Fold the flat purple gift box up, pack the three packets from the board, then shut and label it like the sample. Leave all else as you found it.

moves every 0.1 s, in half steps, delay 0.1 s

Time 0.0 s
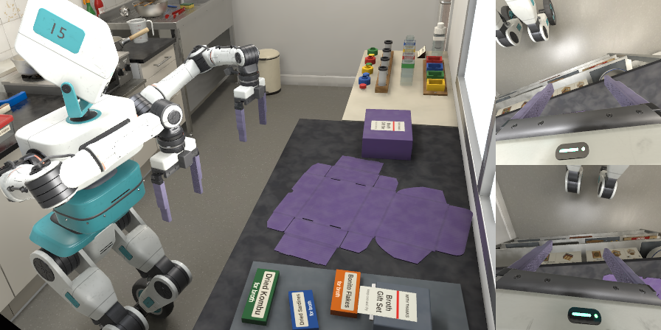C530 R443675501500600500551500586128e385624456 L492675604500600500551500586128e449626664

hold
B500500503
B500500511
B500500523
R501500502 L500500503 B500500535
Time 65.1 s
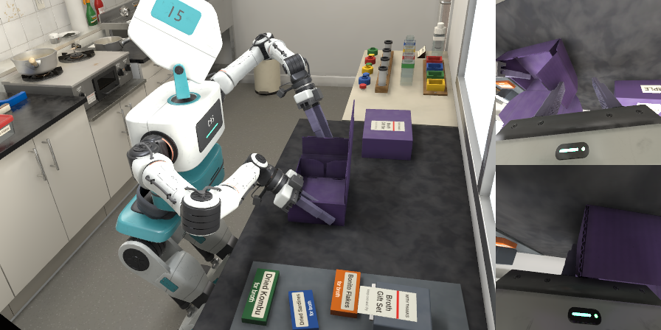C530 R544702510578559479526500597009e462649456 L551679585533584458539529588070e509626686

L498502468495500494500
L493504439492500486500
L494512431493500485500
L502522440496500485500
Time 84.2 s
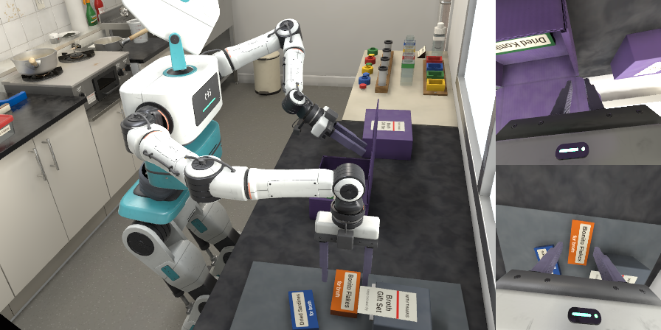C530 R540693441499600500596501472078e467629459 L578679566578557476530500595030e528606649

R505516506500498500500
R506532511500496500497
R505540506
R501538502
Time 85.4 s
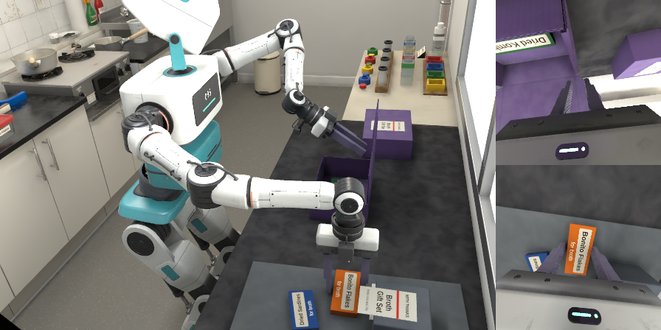C530 R541703443500600500597500474066e467634460 L578680566578557476530500595030e528606649

hold
R500500500500500500497
hold
R500500500500500500497
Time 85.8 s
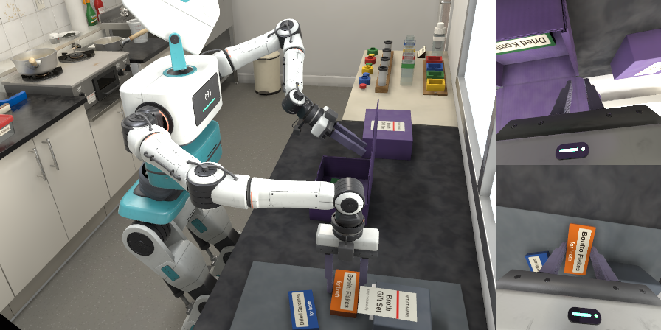C530 R541703443500600500597500474060e467634460 L578680566578557476530500595030e528606649

hold
R500500500500500500497
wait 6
R499500498
hold
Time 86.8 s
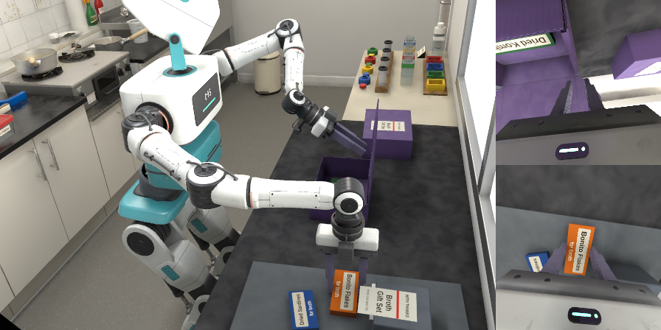C530 R541703443500600500597500474057e467634460 L578680566578557476530500595030e528606649

hold
hold
R492474503
R479452509
R453452524
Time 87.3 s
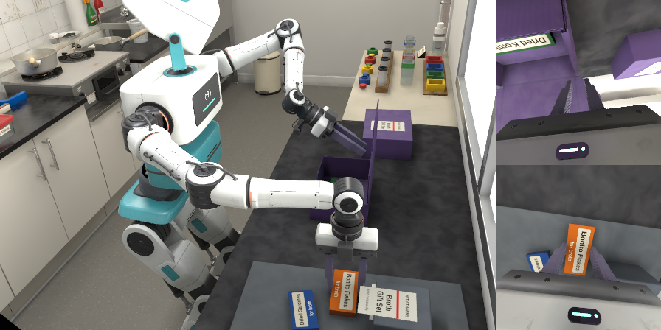C530 R539700443500600500597500474057e465632457 L578680566578557476530500595030e528606649

R437466547
R463468582501502502500
R502462613
R524460628501502502500
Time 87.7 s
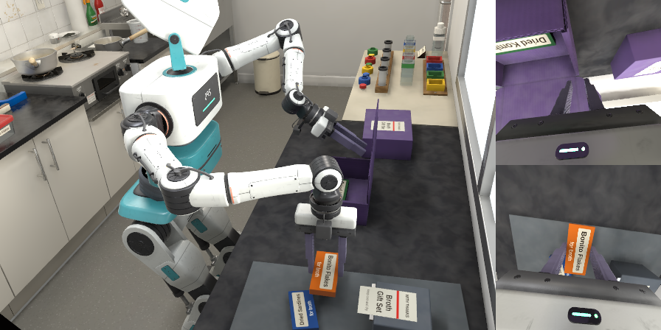C530 R530692453500600499596500473057e455630452 L578679566578557476530500595030e528606649

R527460631e545480528
R528462630503502500500e553478535 Le500498500
R530468629
R533480629500502500500
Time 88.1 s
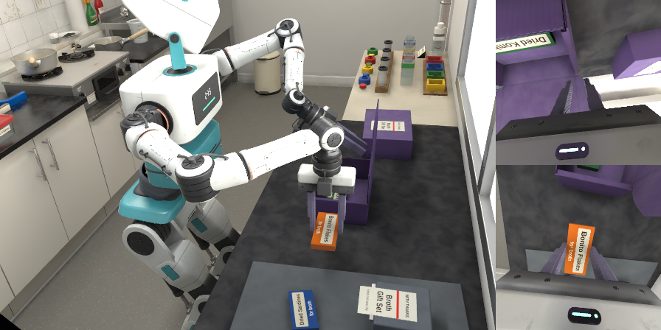C530 R536683484500600500596500472057e468626460 L578680566578557476530500595030e528606649

R536486630
R538494630
R541498630
R541500630
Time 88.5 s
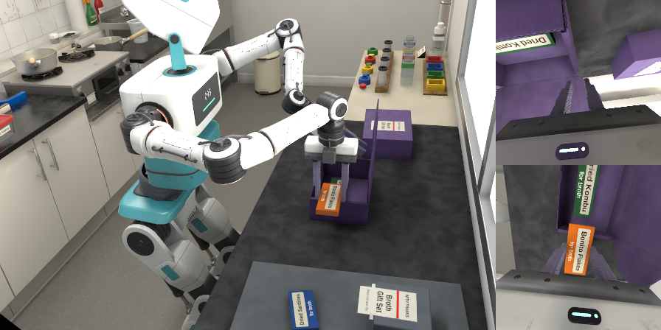C530 R543681509500600499596500471057e479624471 L578680566578557476530500595030e528606649

R539504627
R536520614
R530540593502500499500
R518566555
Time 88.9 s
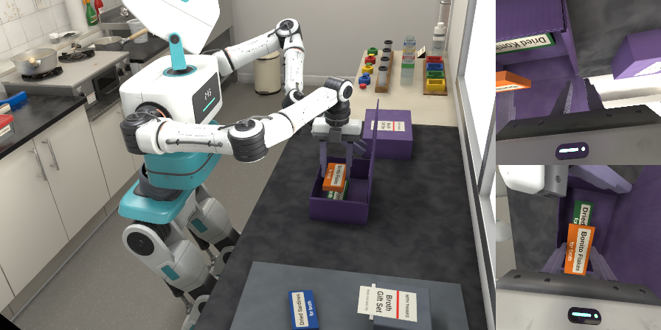C530 R551682536499600499596500471057e492624492 L578680566578557476530500595030e528606649

R506584518
R500574500
R500550497
R500524500
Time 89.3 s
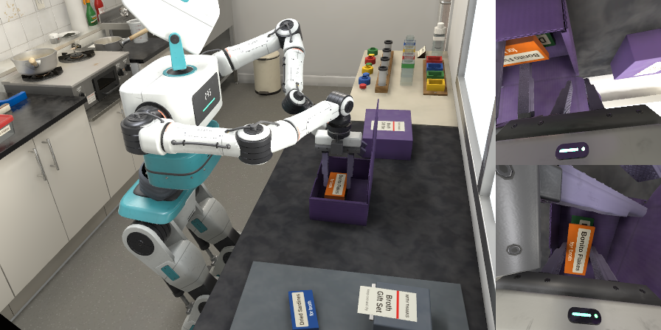C530 R553698544499600500596500471057e494632498 L578680566578557476530500595030e528606649

R500508500
hold
hold
R500502500500500500515
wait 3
